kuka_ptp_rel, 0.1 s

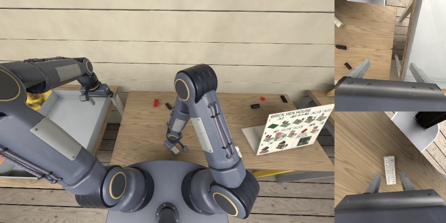R joints -40 64 -12 122 -45 8 32, 301 -26 58, 0 0 -100, -73 69 0, 50. L joints 1 18 -14 98 -17 60 -6, 437 345 307, 0 0 -100, 0 100 0, 110. Torso joints 575. Base. Camera 43 3 836, 55 1 -83, 2 -100 0

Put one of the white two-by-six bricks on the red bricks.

R: PTP_REL {A1 -0.51, A2 1.91, A3 -0.95, A4 -0.60, A5 0.04, A6 -1.60, A7 0.34}
